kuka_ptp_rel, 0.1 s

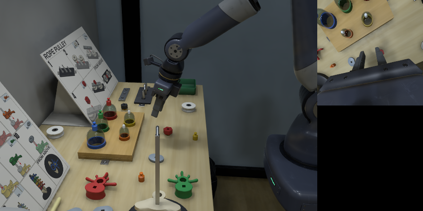R joints 12 29 99 -2 36 3, 511 -102 106, 28 -8 -96, -24 -97 1, 33. Torso joints 498. Base. Camera 424 756 558, 9 -89 -45, -100 -10 0

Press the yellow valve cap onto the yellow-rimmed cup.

PTP_REL {A1 1.13, A2 -2.64, A3 4.39, A4 0.87, A5 -1.84, A6 -1.12}
